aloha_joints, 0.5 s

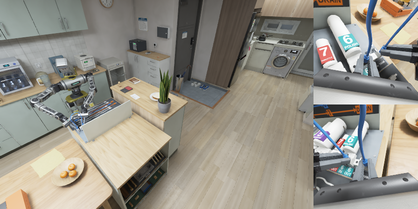R joints 90 60 -115 87 -95 11 8, 611 -296 59, 74 35 -58, 42 -91 0, 13. L joints 77 -18 -98 36 -118 26 30, 618 -222 55, 60 -55 -58, -67 -74 1, 13. Torso joints 348. Base. Camera 1972 -504 1151, -53 60 -60, 75 66 0
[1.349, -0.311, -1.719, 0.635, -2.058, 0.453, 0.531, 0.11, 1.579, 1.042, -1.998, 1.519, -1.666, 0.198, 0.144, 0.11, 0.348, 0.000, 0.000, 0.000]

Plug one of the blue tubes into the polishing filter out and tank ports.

[1.350, -0.310, -1.719, 0.635, -2.054, 0.455, 0.529, 0.25, 1.579, 1.035, -1.998, 1.508, -1.690, 0.198, 0.167, 0.21, 0.348, 0.000, 0.000, 0.000]
